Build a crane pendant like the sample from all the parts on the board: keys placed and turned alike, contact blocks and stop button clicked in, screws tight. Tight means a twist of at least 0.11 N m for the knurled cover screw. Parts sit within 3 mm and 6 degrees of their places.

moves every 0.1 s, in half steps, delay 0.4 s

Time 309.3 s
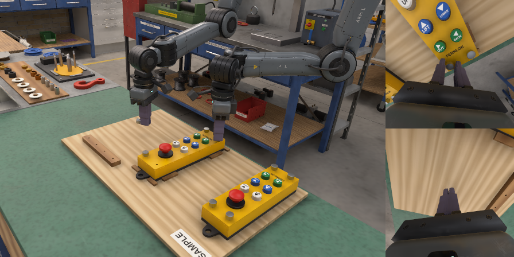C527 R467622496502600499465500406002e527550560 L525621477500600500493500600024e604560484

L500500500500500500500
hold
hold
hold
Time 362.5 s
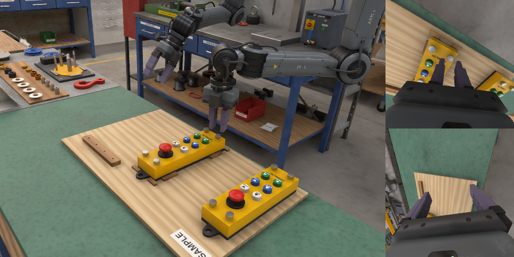C527 R468600543454585474548549573094e544550632 L524615476500600500587500451026e614561485

hold
L500500500
hold
hold
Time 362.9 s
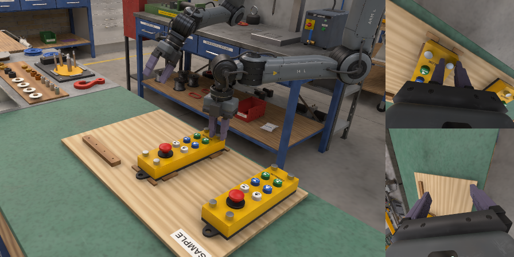C527 R468600543454585474548549573094e544550632 L525621477500600500588499453026e615561485

hold
hold
L500500500500528500500
L500500500500576500500
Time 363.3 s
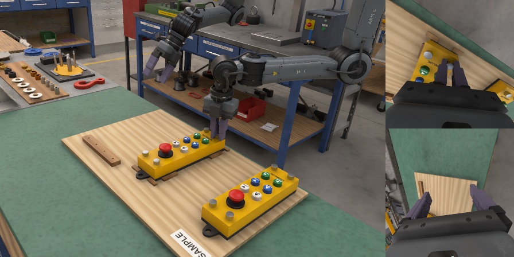C527 R468600543454585474548549573094e544550632 L525622477500600500588500453016e615561485

L500500500500606500500
L500500500500616500500
L500500500501618498500
L500500500501616498500
L500500500500608500500
